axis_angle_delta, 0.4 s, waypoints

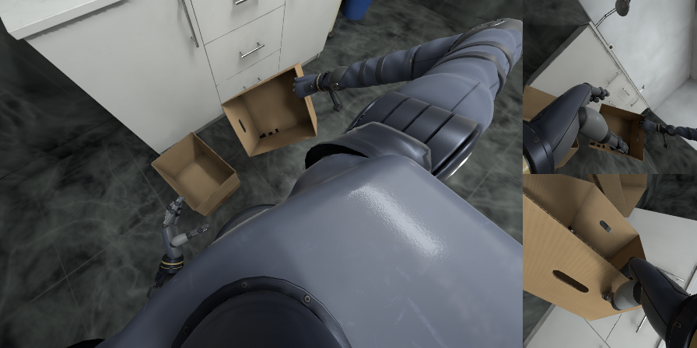R 468 -582 516, 63 -56 -54, 43 83 -36, 0, tips 15 36 124, 21 48 125, 5 49 123, -12 50 123, -27 52 110. L 291 74 551, 9 -99 7, -96 -11 -24, 96, tips 15 12 123, 21 -106 124, 4 -106 125, -13 -107 122, -28 -104 102. Camera 93 -36 1096, 28 -23 -93, -64 -77 0

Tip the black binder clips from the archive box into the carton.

right position: 4.0 4.1 4.5; rotation: -0.47 -0.54 0.70 17.9; thumb: 0.5 4.0 -2.2; index: -0.3 -2.1 -1.2; middle: 0.0 -0.6 -0.4; ring: 0.0 -0.8 -0.4; little: 0.1 -0.4 -0.2
left position: 0.0 0.0 0.1
